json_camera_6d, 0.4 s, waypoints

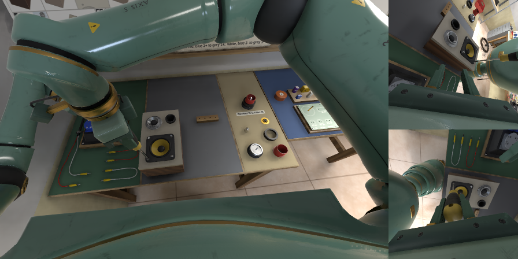R -161 21 355, 0 50 86, -49 -75 44, 31. L -299 -44 505, 72 50 48, 27 43 -86, 40. Base. Head -5 59. Camera 598, 0 -51 -86
{"right": {"position": [-0.161, 0.021, 0.355], "rotation": [-0.873, 0.421, -0.245, -0.487, -0.754, 0.441], "gripper": 0.031}, "left": {"position": [-0.299, -0.044, 0.505], "rotation": [0.639, -0.748, -0.180, 0.267, 0.434, -0.860], "gripper": 0.040}, "base": [0.000, 0.000, 0.000], "head": [-0.085, 1.036]}

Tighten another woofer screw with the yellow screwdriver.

{"right": {"position": [-0.159, 0.022, 0.354], "rotation": [-0.082, 0.859, -0.506, -0.997, -0.070, 0.043], "gripper": 0.001}, "left": {"position": [-0.299, -0.044, 0.505], "rotation": [0.639, -0.747, -0.181, 0.267, 0.436, -0.859], "gripper": 0.040}, "base": [0.000, 0.000, 0.000], "head": [-0.085, 1.036]}
